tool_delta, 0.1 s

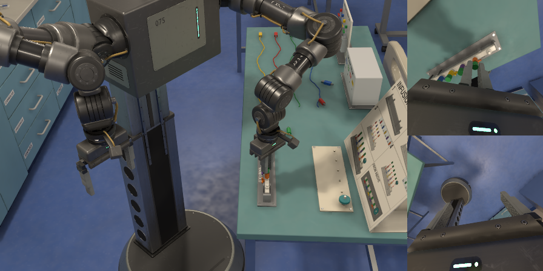R -268 796 874, 0 100 0, -71 0 -71, 110. L 138 1044 1157, 0 100 0, -75 0 -66, 14. Camera 1138, -4 62 79, 100 6 0

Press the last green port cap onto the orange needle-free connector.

R500500500 L500500507500500500486
